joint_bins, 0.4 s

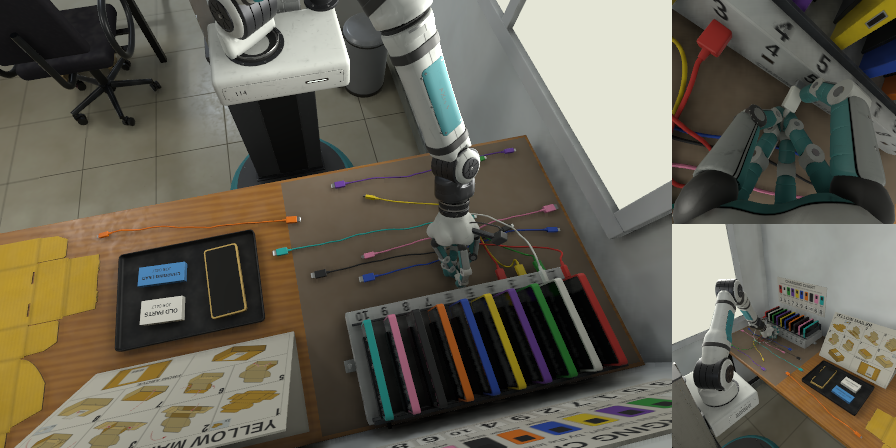R joints -39 46 97 -80 24 -140, 650 347 840, 63 -1 -78, -26 -95 -20, 0, tips 0 -10 147, 40 -13 146, 6 -5 147, 2 6 149, -6 -1 150. Torso joints 654. Base. Camera 803 66 1599, -38 6 -92, 20 98 -2

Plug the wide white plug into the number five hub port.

128 128 127 129 128 127 4 128 128 128 128 128 128 128 128 128 128 128 128 128 128 128 128 128 128 128
